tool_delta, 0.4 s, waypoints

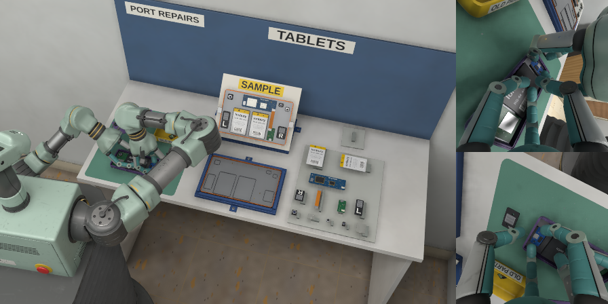R -248 1477 1081, 25 96 -10, -90 27 34, 31, tips 0 -22 145, 22 11 146, -21 11 146. L -311 1473 1099, 75 59 -30, 54 -81 -23, 11, tips 0 15 147, 11 -7 146, -11 -6 146. Base. Camera 1499, 0 79 61, 100 0 0

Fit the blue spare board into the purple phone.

R499500501500500500507t500493502i502503501m496503501 L501488507502500499540t500500500i518475506m485473505 B500500500
